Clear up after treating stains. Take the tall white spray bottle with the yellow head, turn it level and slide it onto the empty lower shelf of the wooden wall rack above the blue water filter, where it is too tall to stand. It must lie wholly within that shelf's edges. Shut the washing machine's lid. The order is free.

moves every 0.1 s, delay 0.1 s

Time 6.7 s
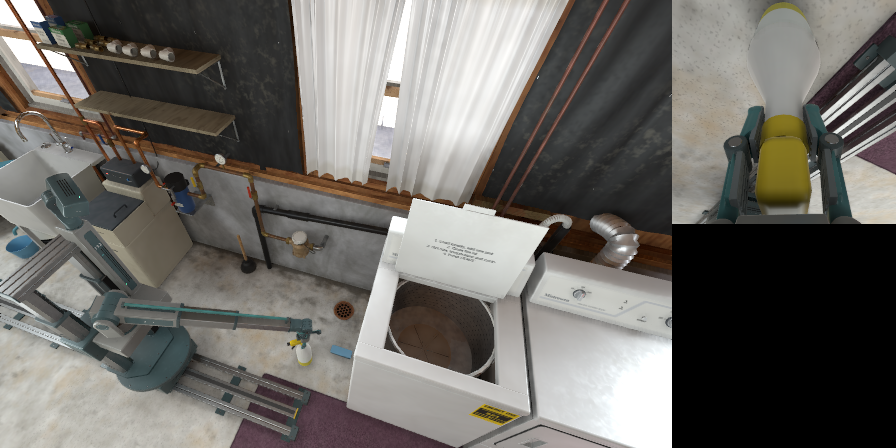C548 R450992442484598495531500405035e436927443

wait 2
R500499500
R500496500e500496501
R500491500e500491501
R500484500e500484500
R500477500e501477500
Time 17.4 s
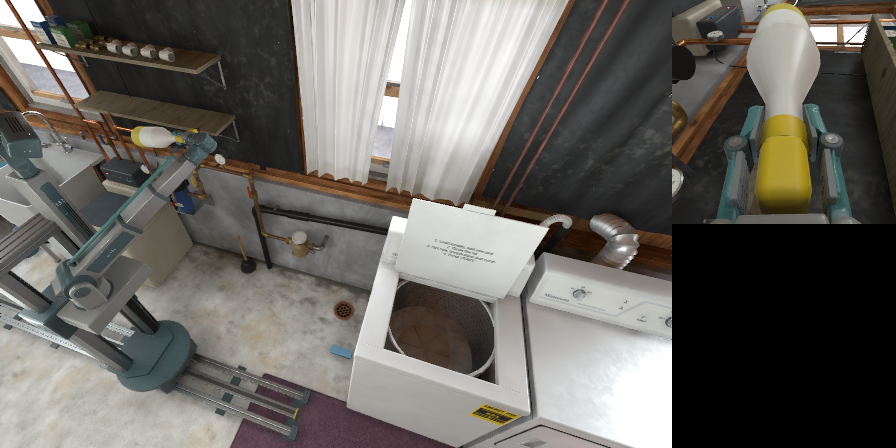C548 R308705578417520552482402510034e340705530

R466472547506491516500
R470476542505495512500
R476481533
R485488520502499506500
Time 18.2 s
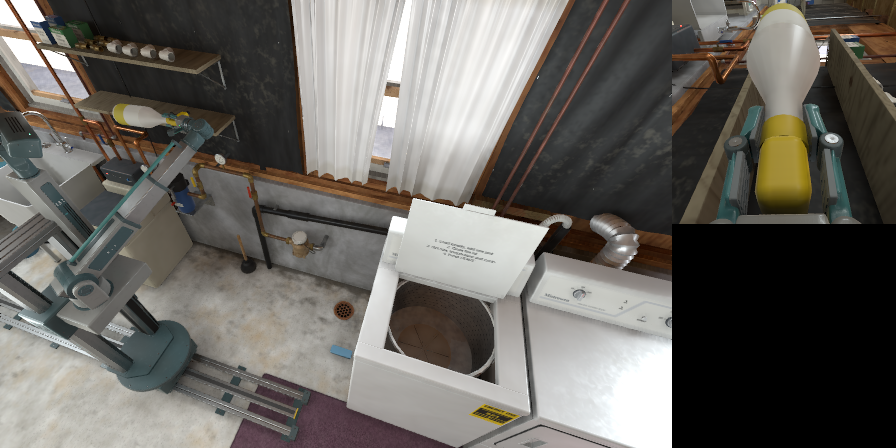C548 R295695597410505544496400503034e332703554

R499498499502500507500
hold
R500498499502500506500
hold
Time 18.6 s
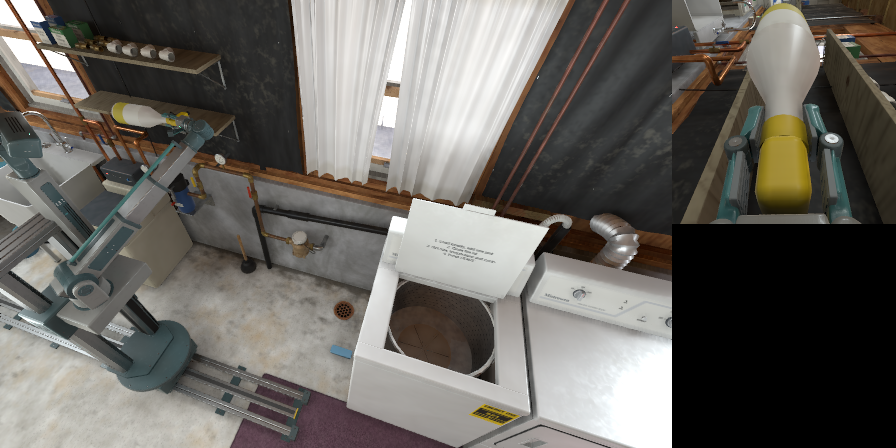C548 R295695597410503544498400503034e332704554

hold
R500498500502500505500
hold
hold
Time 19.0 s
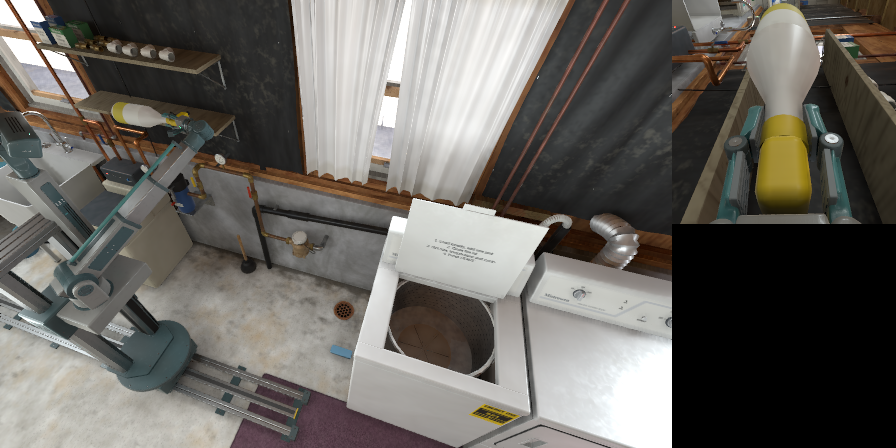C548 R295695597410502544499400502034e332704554

R504500512
R508503525
R514506544
R518509556502501504500
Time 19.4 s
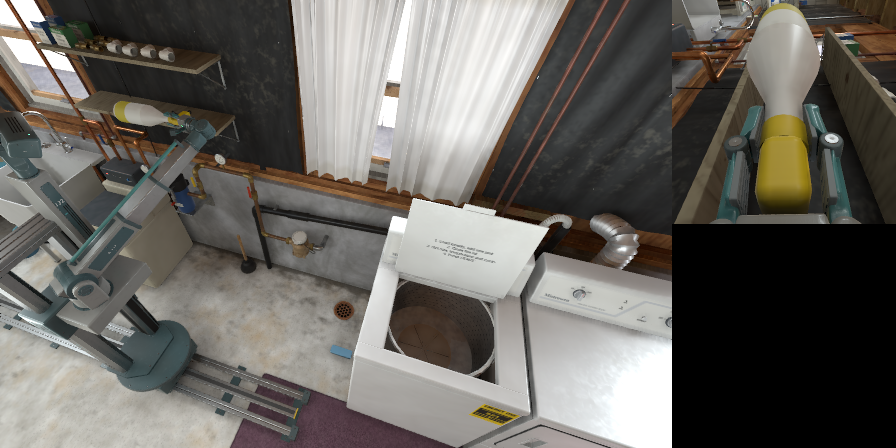C548 R297696602410502544499400502034e333705557

R520510563502501503500
R520511565
R519512563502500503500
R517512557502500503500
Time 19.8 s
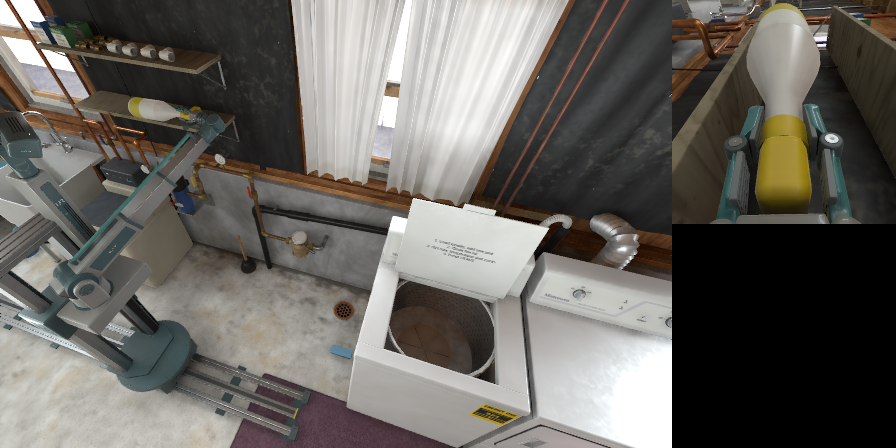C548 R303700623410503544498400501034e340707576

R514513545
R510513533501500503500
R506510521499500504500
R504507513495500506500
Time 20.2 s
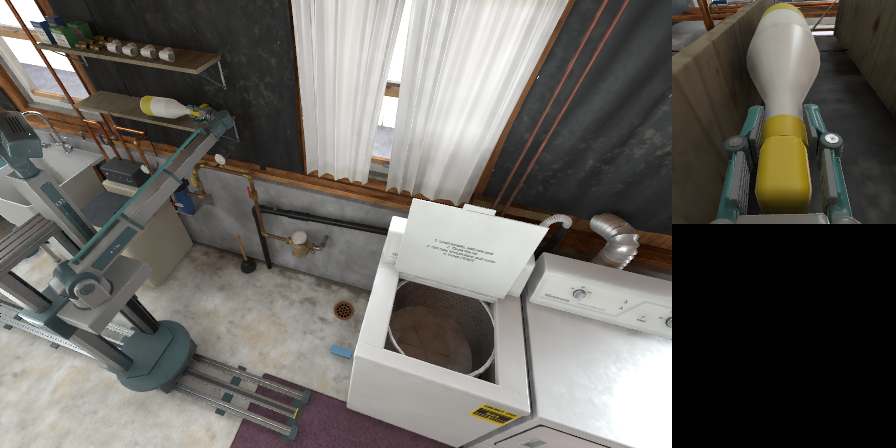C548 R308705638410504544496400501034e345711592

R503504509490500508500
R503503507486500510500
R502503508483500511500
R502503508481501511500
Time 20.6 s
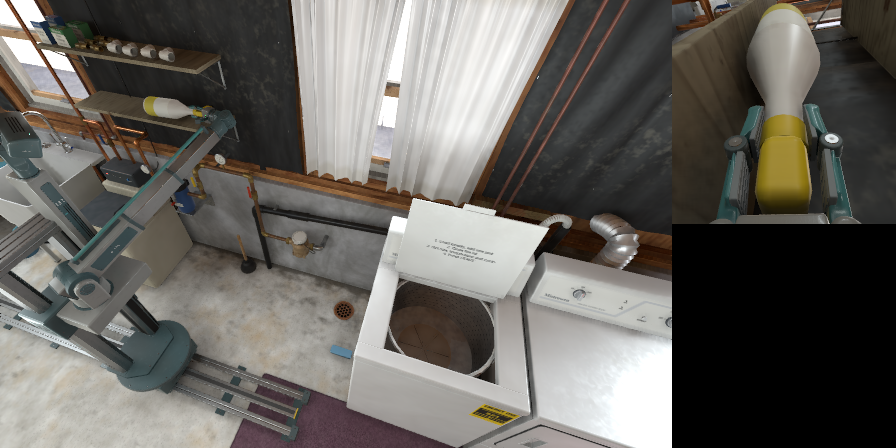C548 R310707641410506544501401515034e347712596

R502503507483501510500
R502502505486500508500
R501501503492500506500
hold
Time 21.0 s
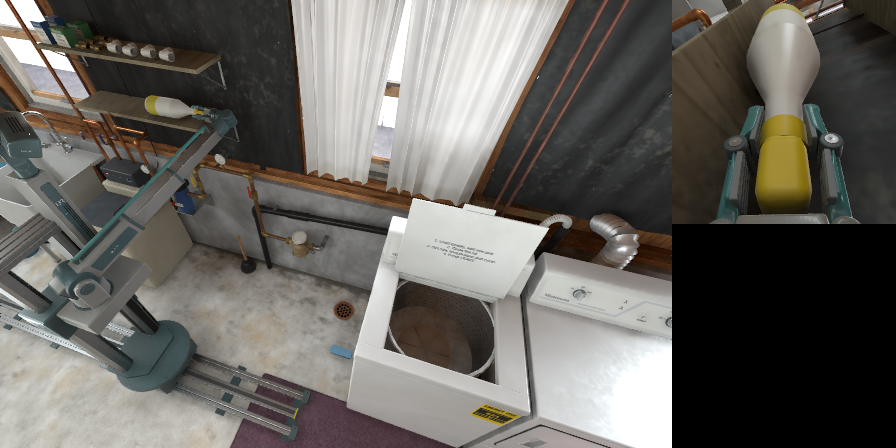C548 R310709644410507543509406534034e348713599

R500499500
R500498500500500502500
hold
hold
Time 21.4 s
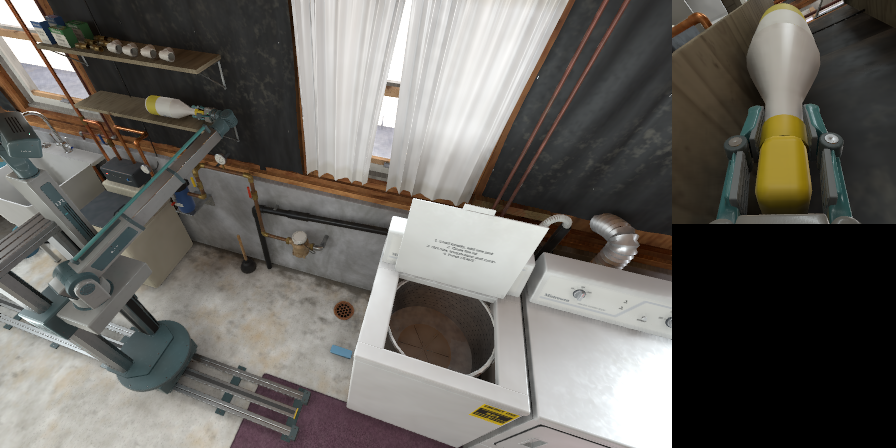C548 R310709644410507543510407536034e348713600

hold
R500500499500500498521
hold
hold
R500500500500500500500
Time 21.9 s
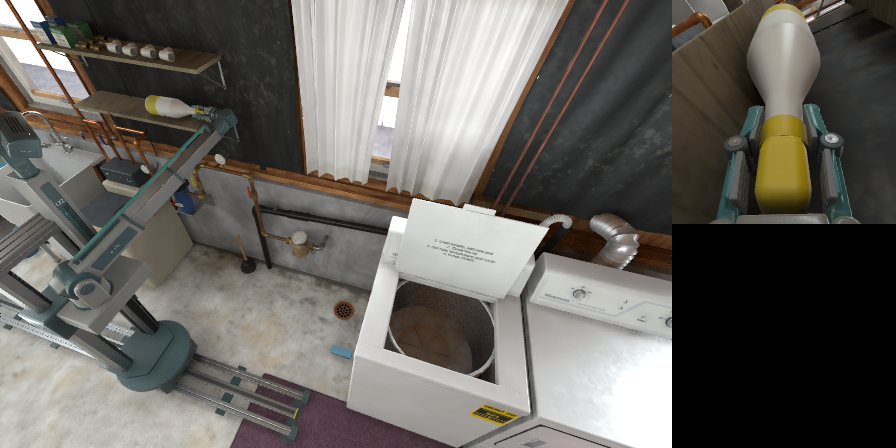C548 R310709644410509543509407536037e348712600

R500500500
hold
R501499495
R502495486
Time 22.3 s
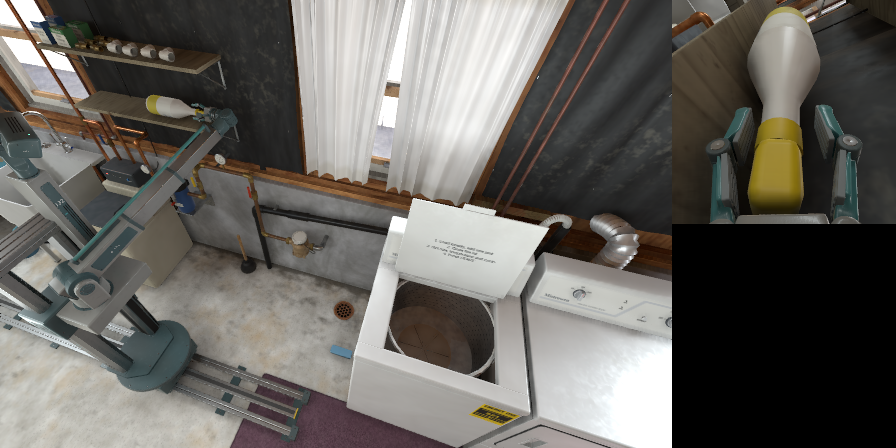C548 R310709644410509543509407536056e348712600

R503491476
R504487468
R503485459
R501484448
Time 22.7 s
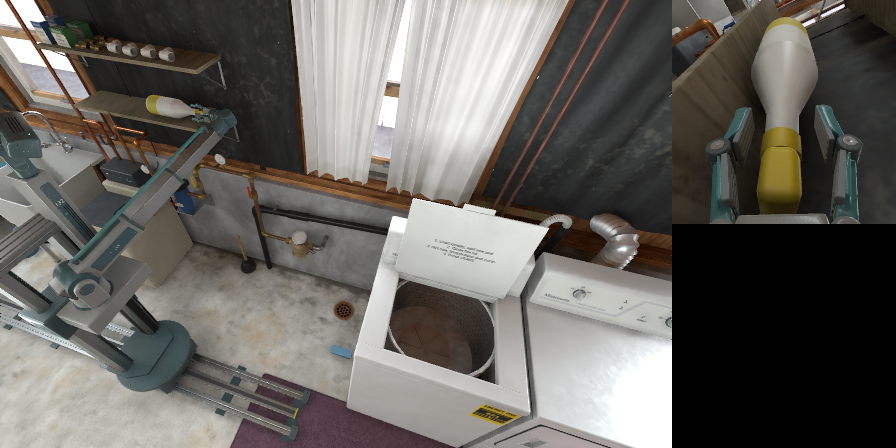C548 R311706638410509543509407536056e349710594

R496485438500500500540
R490487432
R483491432
R479494433
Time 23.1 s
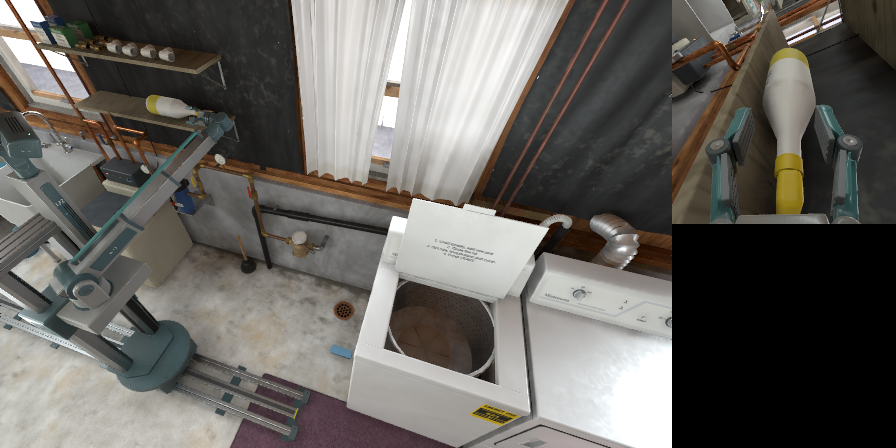C548 R310701619410509543509407536058e347706576

R479496439
R482497449
R488498464
hold
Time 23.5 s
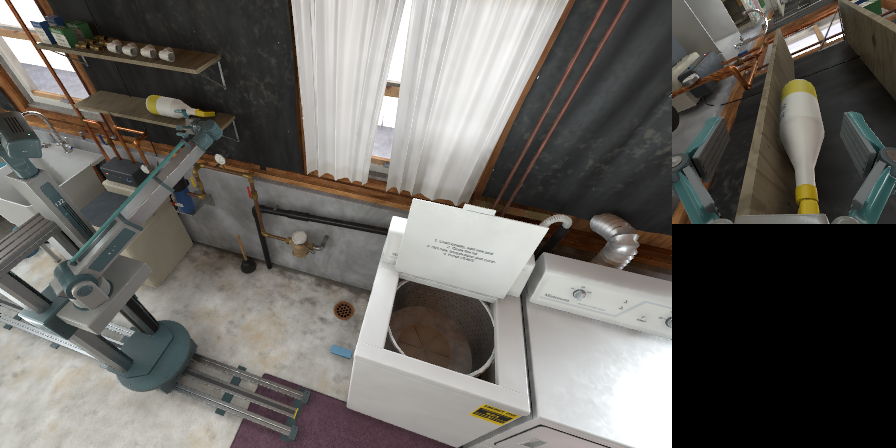C548 R303700598410509544509407536095e340705556

hold
hold
hold
R500500500 B501500500
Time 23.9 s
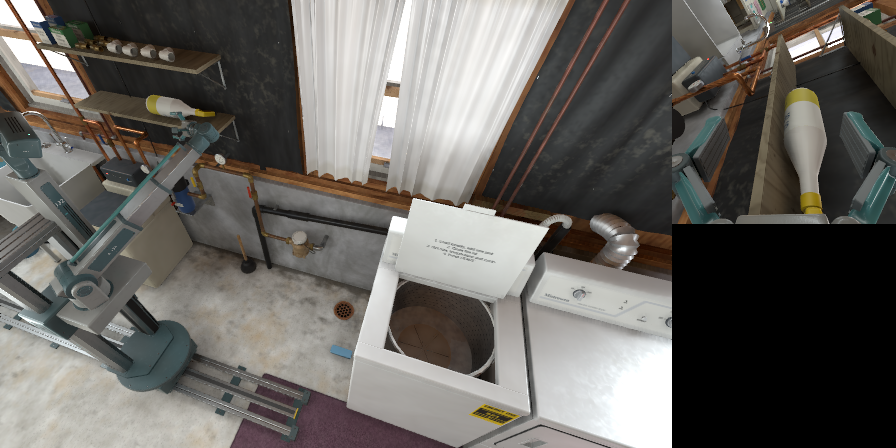C548 R302699593410509543509407536096e338705551

B506500499
B513500497
B520500495
B527500494
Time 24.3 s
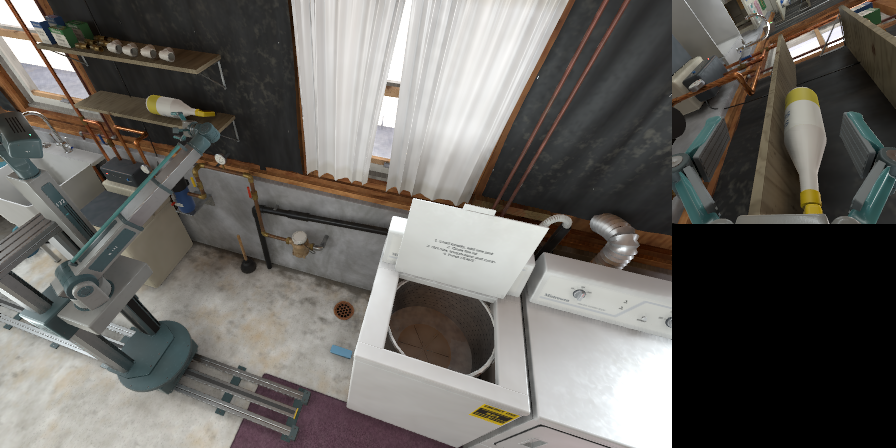C548 R304699592410509543509407536096e340705550

B534500493
B541500491
B546500490
B551501489
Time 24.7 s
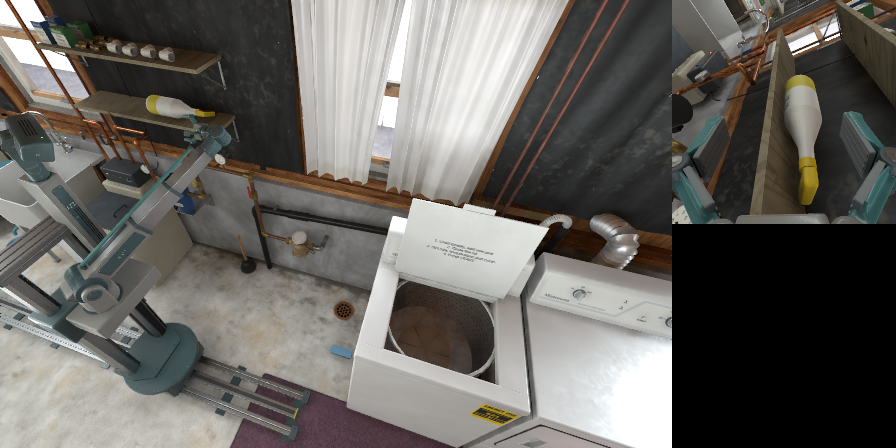C548 R321699586411509545509407536096e356705543

B556502488
B561502486
B565503486
B568504485
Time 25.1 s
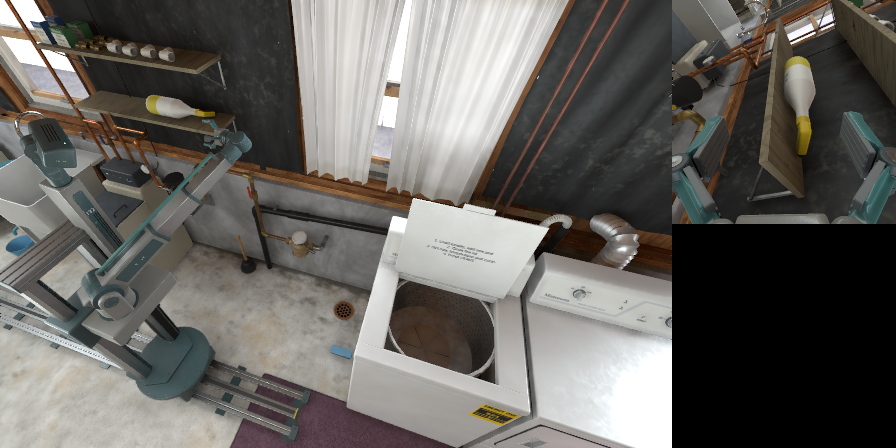C548 R348699576413509549511407536096e382705532

B571505485
B573506484
B574506484
B574507484
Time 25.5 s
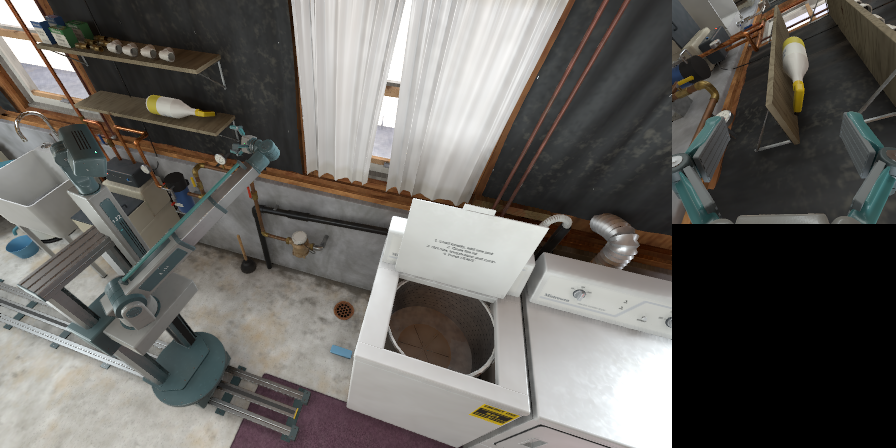C548 R384699562415509552512407535096e415705517

B574509484
B573510484
B572510484
B570510484
